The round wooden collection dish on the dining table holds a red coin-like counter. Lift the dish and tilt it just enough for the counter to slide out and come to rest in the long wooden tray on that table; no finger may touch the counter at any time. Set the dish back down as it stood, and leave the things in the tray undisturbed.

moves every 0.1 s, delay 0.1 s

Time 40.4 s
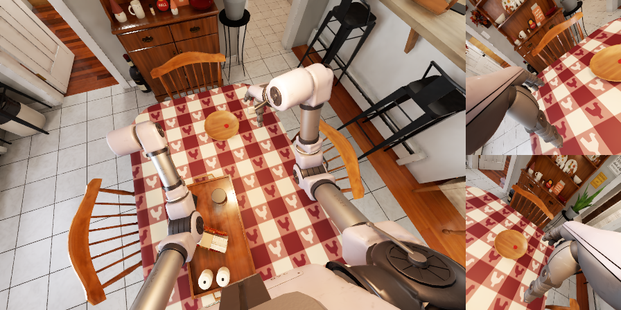C569 R520617338500600500467500594096t515488623i526605624m505606625r484606622l460602603e568632284 L423647324500600500533500405096t515512623i526395624m505394625r484394622l460398603e465637241 E481569

hold
B499496497
B496486491
B491472482
B487460474
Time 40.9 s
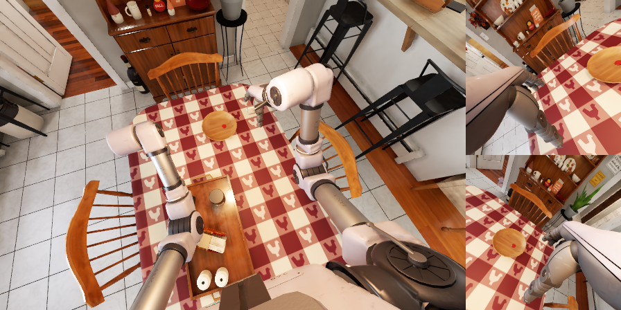C569 R520617338500600500467500595096t515488623i526605624m505606625r484606622l460602603e566632284 L423647324500600500533500405096t515512623i526395624m505394625r484394622l460398603e463637240 E481569

B483451468
B481444464
B481443462
B482445464
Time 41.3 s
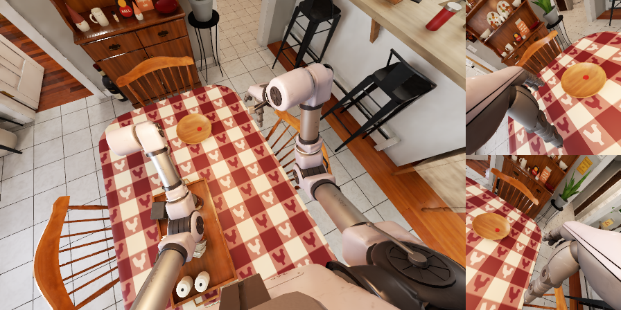C569 R521617338500600500467500595096t515488623i526605624m505606625r484606622l460602603e563632285 L423647324500600500533500405096t515512623i526395624m505394625r484394622l460398603e461637240 E481569

R496499501 L496499501 B501502501
hold
L507502501
hold
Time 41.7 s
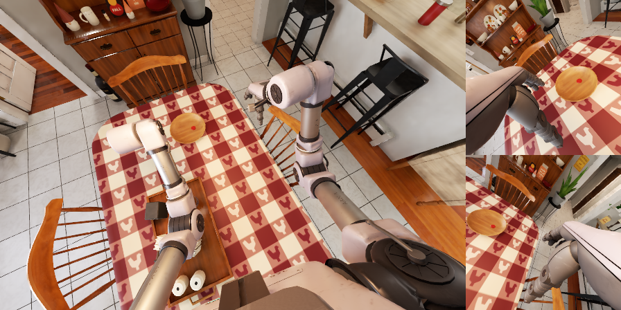C569 R521617339500600500467500595096t515488623i526605624m505606625r484606622l460602603e568632284 L424647325500600500533500405096t515512623i526395624m505394625r484394622l460398603e465637241 E481569

hold
hold
L500500500
hold
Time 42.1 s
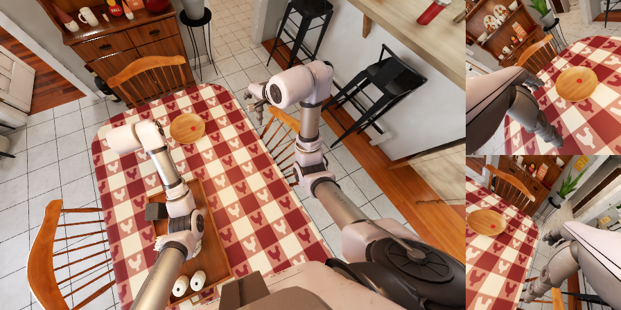C569 R520617339500600500467500594096t515488623i526605624m505606625r484606622l460602603e568632285 L423647324500600500533500406096t515512623i526395624m505394625r484394622l460398603e465637241 E481569

hold
hold
hold
hold
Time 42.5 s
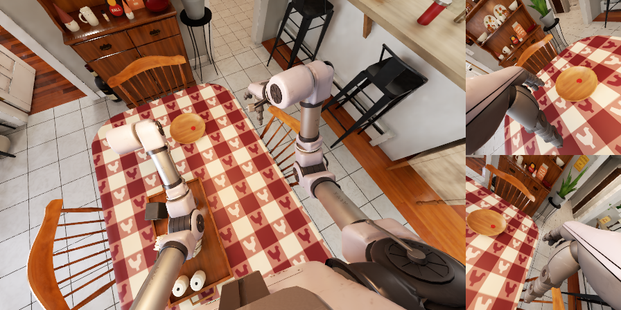C569 R520617339500600500467500594096t515488623i526605624m505606625r484606622l460602603e568632285 L423647324500600500533500406096t515512623i526395624m505394625r484394622l460398603e465637241 E481569

hold
hold
hold
hold
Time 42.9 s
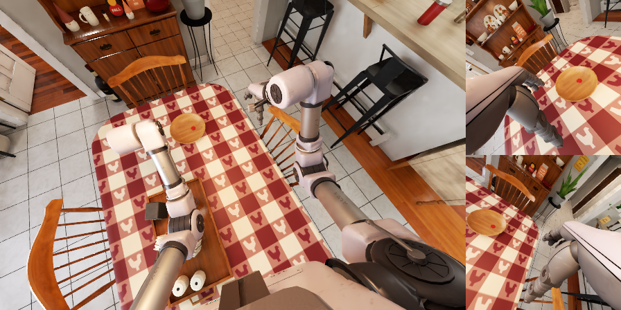C569 R520617339500600500467500594096t515488623i526605624m505606625r484606622l460602603e568632284 L423647324500600500533500406096t515512623i526395624m505394625r484394622l460398603e465637241 E481569

hold
hold
B501503502
L499500500 B505516511
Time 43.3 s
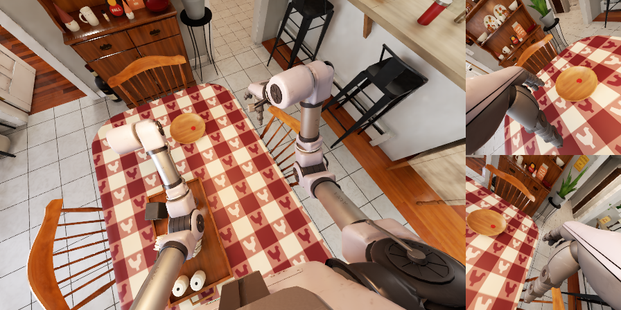C569 R520617339500600500467500594096t515488623i526605624m505606625r484606622l460602603e568632285 L423647324500600500533500406096t515512623i526395624m505394625r484394622l460398603e465637241 E481569

B499499499
hold
hold
B493500500
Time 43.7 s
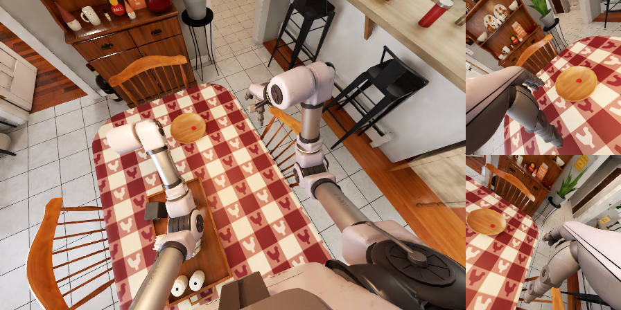C569 R522617339501600500468500595096t515488623i526605624m505606625r484606622l460602603e567632284 L425648324501600500532499405096t515512623i526395624m505394625r484394622l460398603e464637241 E481569

B480503501
B465505500
B452507500
B445508500
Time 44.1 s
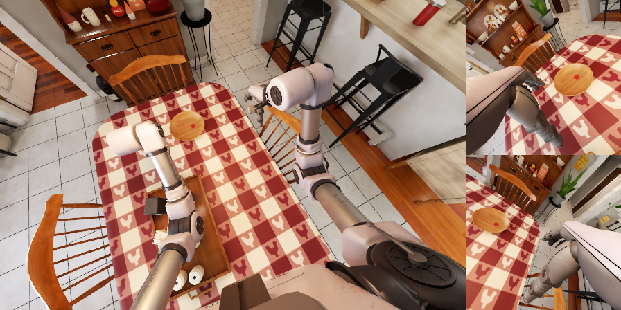C569 R521617339500600500467500594096t515488623i526605624m505606625r484606622l460602603e567632287 L423647324500600500533500405096t515512623i526395624m505394625r484394622l460398603e465637243 E481569

B444508500
R500500500 L501500500 B449507500
B458505500
B470504500
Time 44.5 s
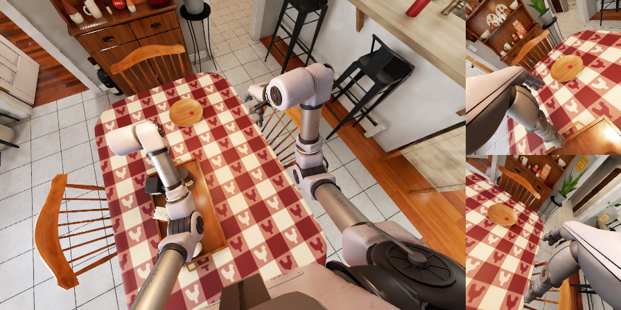C569 R520617338500600500467500594096t515488623i526605624m505606625r484606622l460602603e567632287 L423647324500600500533500406096t515512623i526395624m505394625r484394622l460398603e465637243 E481569

B484502500
hold
hold
hold
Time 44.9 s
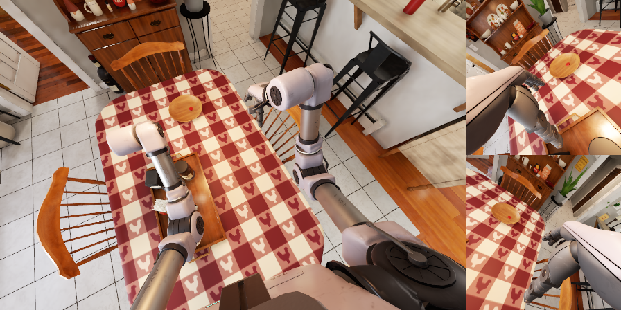C569 R520617339500600500467500594096t515488623i526605624m505606625r484606622l460602603e568632284 L423647324500600500533500406096t515512623i526395624m505394625r484394622l460398603e465637241 E481569

hold
hold
hold
E503491
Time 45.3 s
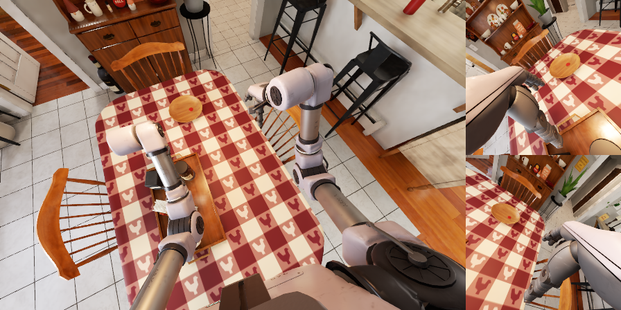C569 R520617339500600500467500594096t515488623i526605624m505606625r484606622l460602603e568632284 L423647324500600500533500406096t515512623i526395624m505394625r484394622l460398603e465637241 E481569

E509469
E518437
E528404
E536376
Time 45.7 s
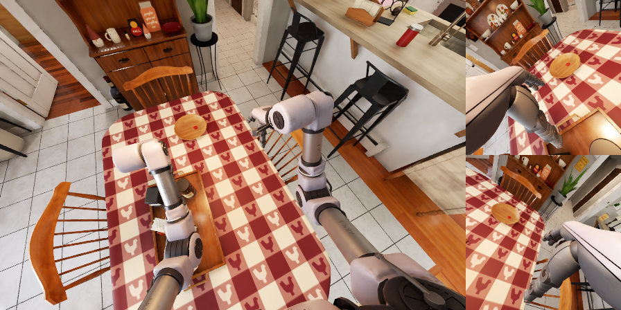C560 R525619335500600500471500596096t515488623i526605624m505606625r484606622l460602603e570634279 L427649325500600500529500404096t515512623i526395624m505394625r484394622l460398603e466639240 E484560

E541361
E543356
E540366
E533387
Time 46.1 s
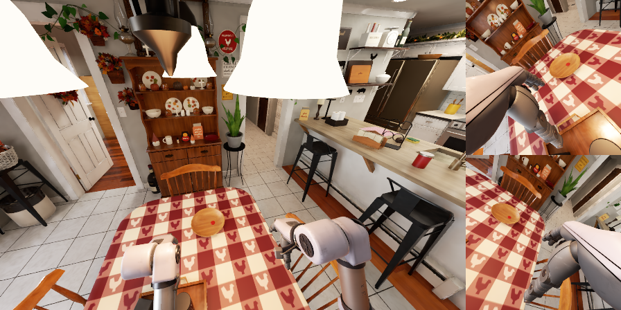C526 R542631324500600500488500599096t515488623i526605624m505606625r484606622l460602603e577646261 L444661331500600500512500401096t515512623i526395624m505394625r484394622l460398603e467651240 E494526

E524419
E514453
hold
hold
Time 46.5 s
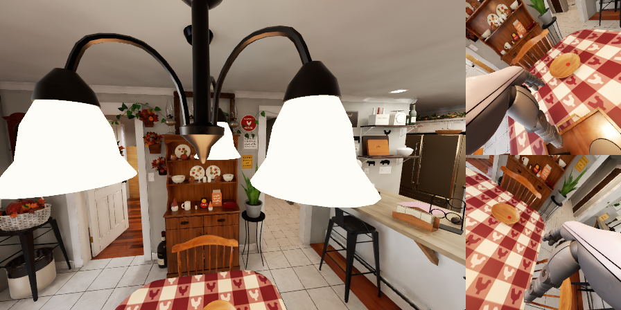C506 R551639320500600500498500600096t515488623i526605624m505606625r484606622l460602603e579653254 L454669336500600500502500400096t515512623i526395624m505394625r484394622l460398603e469659244 E500506

hold
hold
hold
hold
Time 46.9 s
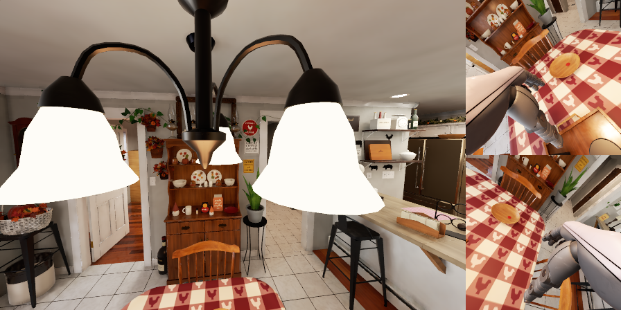C505 R552639320500600500498500600096t515488623i526605624m505606625r484606622l460602603e580654253 L455669336500600500502500400096t515512623i526395624m505394625r484394622l460398603e469659244 E500505

E501504
E510521
E524550
E541584
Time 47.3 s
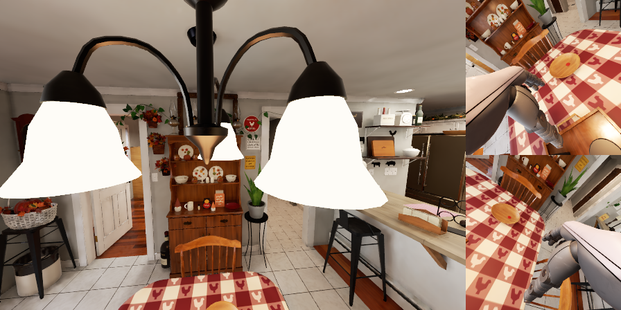C508 R553638319500600500500500600096t515488623i526605624m505606625r484606622l460602603e580653252 L457668337500600500500500400096t515512623i526395624m505394625r484394622l460398603e469658245 E501508

E555614
E565634
E568642
E566636
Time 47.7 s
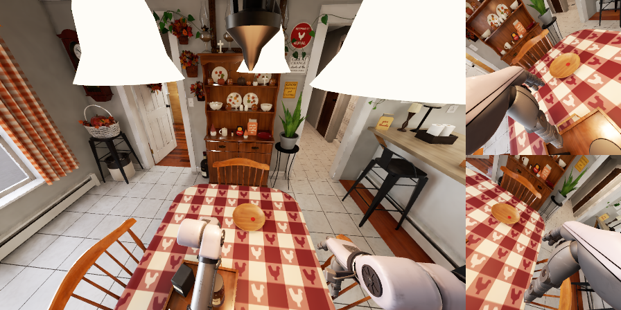C536 R573627305500600500524500597096t515488623i526605624m505606625r484606622l460602603e583642233 L484657346500600500476500403096t515512623i526395624m505394625r484394622l460398603e474647253 E515536

E557619
E544590
E526554
hold
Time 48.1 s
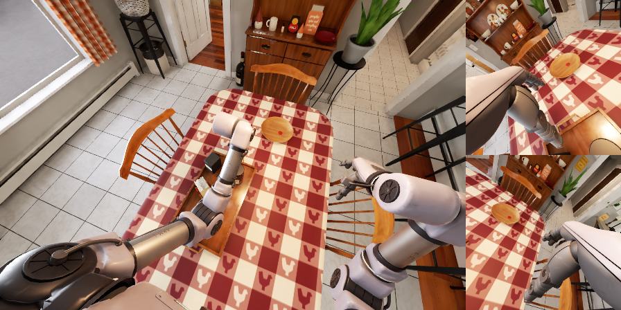C564 R589618291500600500547500588096t515488623i526605624m505606625r484606622l460602603e582633219 L513648352500600500453500412096t515512623i526395624m505394625r484394622l460398603e480638265 E528564

hold
hold
hold
hold
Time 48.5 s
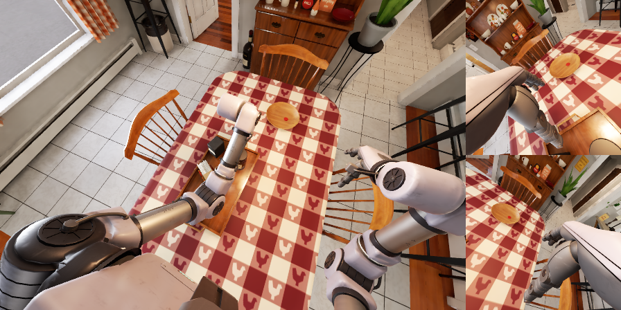C567 R591618289500600500549500587096t515488623i526605624m505606625r484606622l460602603e581632218 L516647353500600500451500413096t515512623i526395624m505394625r484394622l460398603e481638266 E530567

hold
B501499500
B503493496
B507482488
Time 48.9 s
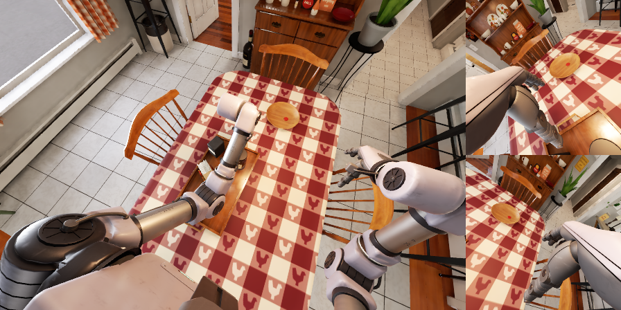C567 R591618289500600500549500587096t515488623i526605624m505606625r484606622l460602603e581632218 L516647353500600500451500413096t515512623i526395624m505394625r484394622l460398603e481638266 E530567

B511470480
B515459473
B517449467
B519444463
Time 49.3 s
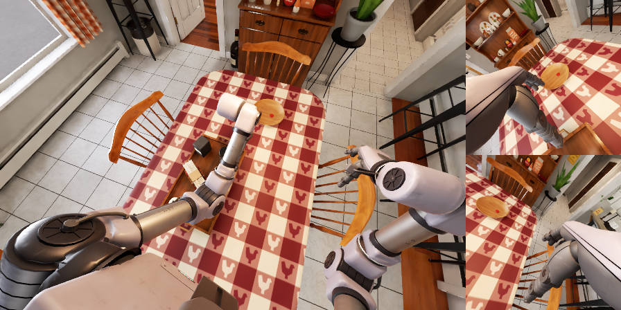C567 R591618289500600500549500587096t515488623i526605624m505606625r484606622l460602603e578632220 L516647353500600500451500413096t515512623i526395624m505394625r484394622l460398603e477638267 E530567

B520441462
B520443463
B518447466
B516453469
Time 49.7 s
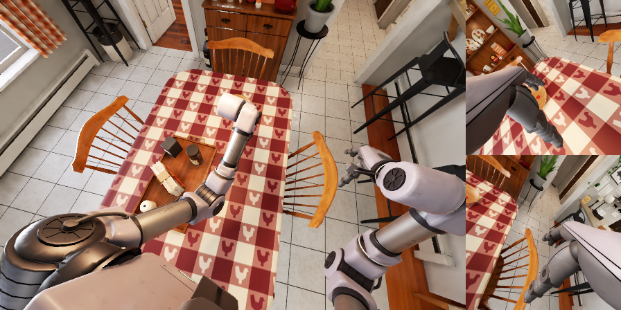C567 R591618289500600500549500587096t515488623i526605624m505606625r484606622l460602603e578632220 L516647353500600500451500413096t515512623i526395624m505394625r484394622l460398603e477638267 E530567

B513462475
B509474482
B505486490
B505496496
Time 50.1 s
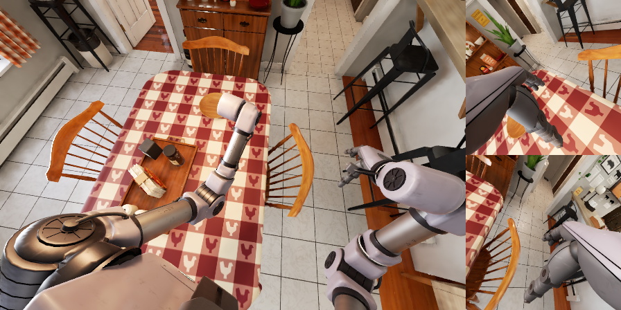C567 R591617289500600500549500587096t515488623i526605624m505606625r484606622l460602603e580632218 L516647353500600500451500413096t515512623i526395624m505394625r484394622l460398603e480637267 E530567

B515500494
B531498487
B545496479
B552494476
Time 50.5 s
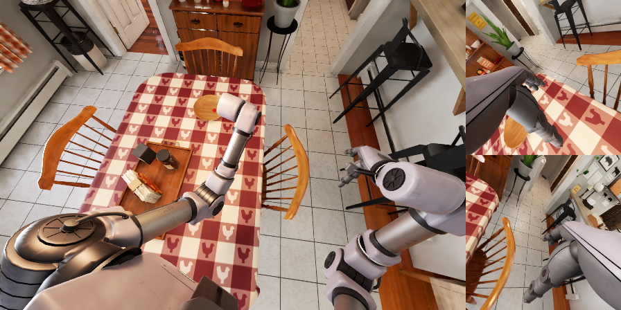C567 R591618289500600500549500587096t515488623i526605624m505606625r484606622l460602603e580632217 L516648353500600500451500413096t515512623i526395624m505394625r484394622l460398603e479638264 E530567

B554494475
B550495477
B540496481
B526497488
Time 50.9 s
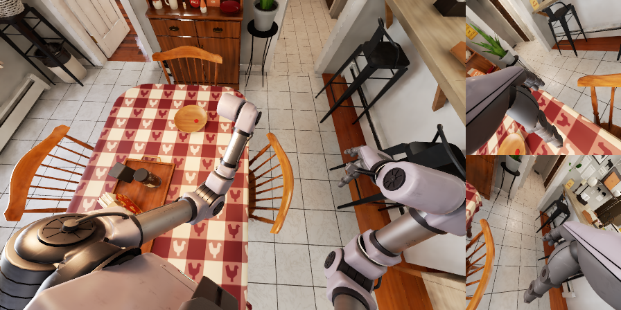C567 R591617290500600500549500587096t515488623i526605624m505606625r484606622l460602603e580632217 L516647353500600500451500413096t515512623i526395624m505394625r484394622l460398603e479638264 E530567

hold
hold
L497501498 B500500500
L493501500501498499500t500497501i500503501m500504500r500504500l501503501
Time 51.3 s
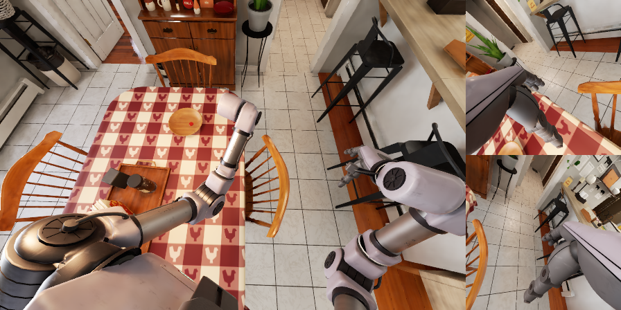C567 R591618289500600500549500587096t515488623i526605624m505606625r484606622l460602603e581632218 L516648353500600500451500413096t515512623i526395624m505394625r484394622l460398603e481637267 E530567

L485501502503495499500t500493501i499507501m500507500r501507500l501505503
L471505500505491498500t500490501i499510501m500510500r501510500l501507503
L461507500507487497500t500489500i499510500m500511500r501510500l501506503
L456509501508485497500t500490500i499510500m500511500r501510500l501505502
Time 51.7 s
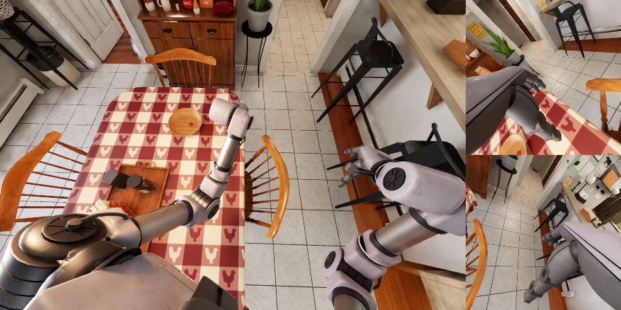C567 R591618289500600500549500587096t515488623i526605624m505606625r484606622l460602603e581632218 L507649353502600505460506409085t515503624i525404626m505403625r485403622l462404606e477641264 E530567

L453510501509484497500t500490500i499510500m500511500r501510500l501506502
L452512502509484498500t500489500i499510500m500511500r501511500l502508502
L453513502509485498500t500489500i499510500m500511500r501511500l502509501
L452514503510485499500t500489500i499510500m500511500r501511500l502510501
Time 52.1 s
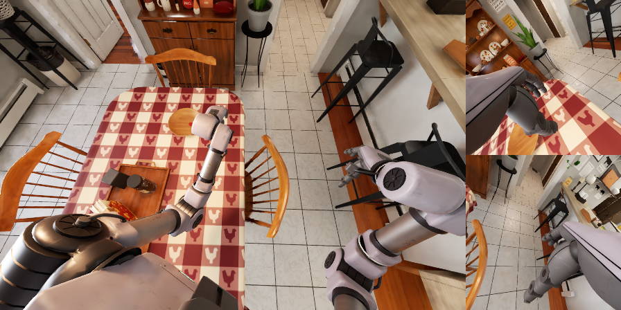C567 R591618289500600500549500587096t515488623i526605624m505606625r484606622l460602603e581632218 L486653355503598519483520404058t515490624i524417626m505417625r486416622l464413609e462649256 E530567

L453515503510485500500t500490500i499511500m500511500r501511500l502510500
L458516503509486500500t500491500m500507500r501510500l502510500
L461518503508486500500t500492500i499506500m500505500r500505500l502510500
L465518503508488501500t500497500i500504500m500504500r500504500l501505500
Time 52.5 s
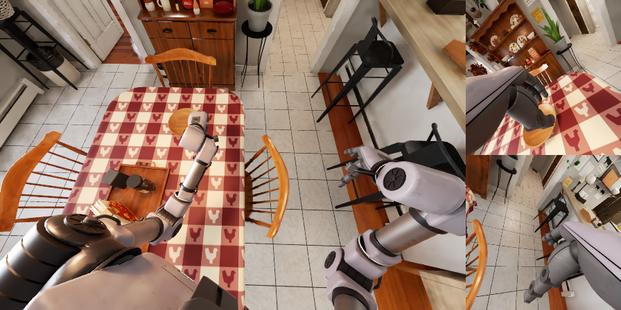C567 R591618289500600500549500587096t515488623i526605624m505606625r484606622l460602603e581632218 L466660356499594533504533406034t515478624i523429626m505429625r487430622l466426609e443654248 E530567

L468518504508489501500t499500500i500502500m500501500l501504500
L471518504507490501500t500493498i500506498m500503499r500501500
L473519504507491501500t500499500i500501500m500501500l500501500
L476520504507492502500t500497500i500502500m500501500
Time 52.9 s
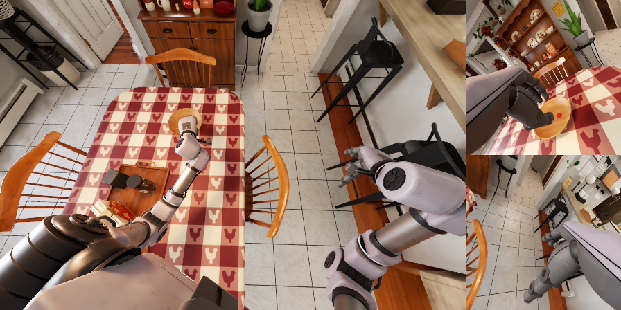C567 R591618289500600500549500587096t515488623i526605624m505606625r484606622l460602603e581632218 L451668358490589544520545413024t515472624i522434625m505432625r487432622l467431609e427653243 E530567

L478521504506493502500t501492498i500504499m500502499
L482521505506495502500t500501500i500499500m500500501
L484522505506496502500m500499501
L488523505505496501500
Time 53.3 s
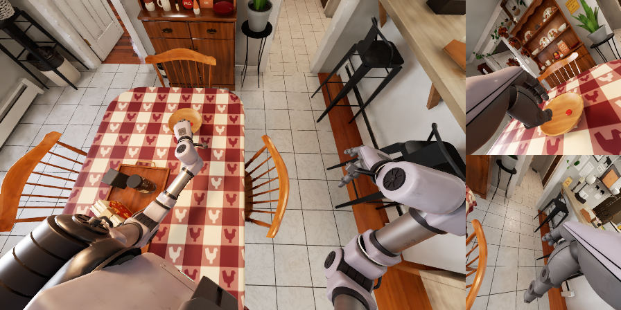C567 R591618289500600500549500587096t515488623i526605624m505606625r484606622l460602603e581632218 L443677360484585550525553419021t515470623i522435625m505433625r487432622l467431609e422653243 E530567

L491524505505498501500
L494524506505499501500
L495525506504500501500
L497525506503500501500
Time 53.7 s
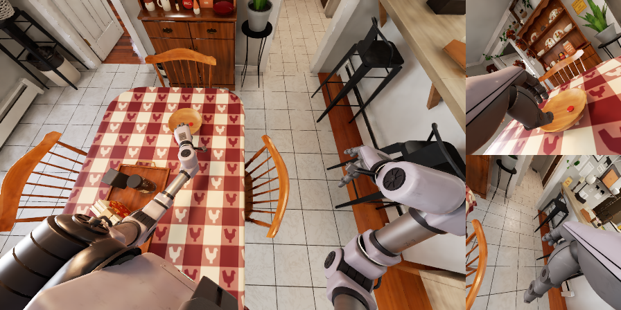C567 R591618289500600500549500587096t515488623i526605624m505606625r484606622l460602603e581632218 L439687363481581556526559424027t515474624i522433625m505432626r487432622l467431609e420652244 E530567

L498524505503500501500
L499522505
L499521505502500500500
L499519505502500500500
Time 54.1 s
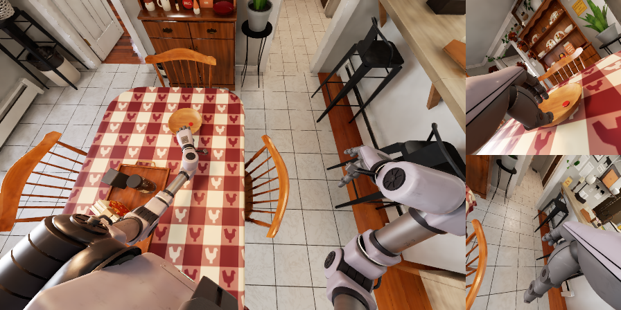C567 R591618289500600500549500587096t515488623i526605624m505606625r484606622l460602603e581632218 L438697366480578559525562426027t515474624i522433625m505432626r487432622l467431609e421652248 E530567

L500517504
L500511503501500501500
L500508502
hold
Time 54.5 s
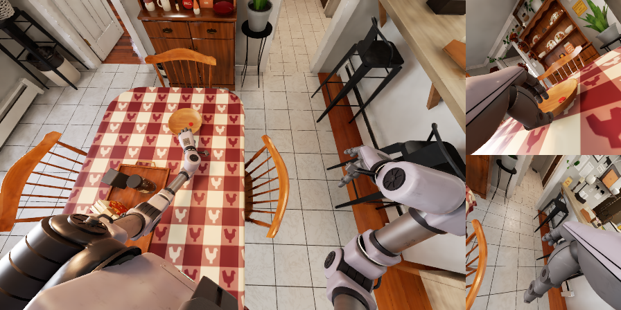C567 R591618289500600500549500587096t515488623i526605624m505606625r484606622l460602603e581632218 L438704367479577561524564427027t515474624i522433625m505432626r487432622l467431609e423652252 E530567

hold
hold
L499501501
L499502503
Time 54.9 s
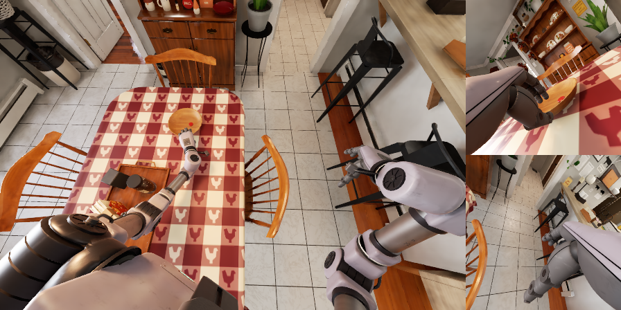C567 R591618289500600500549500587096t515488623i526605624m505606625r484606622l460602603e581632218 L438704367479577561525564427027t515474624i522433625m505432626r487432622l467431609e423652253 E530567

L499503504
L500504504500500499500
L500504504
L499503505
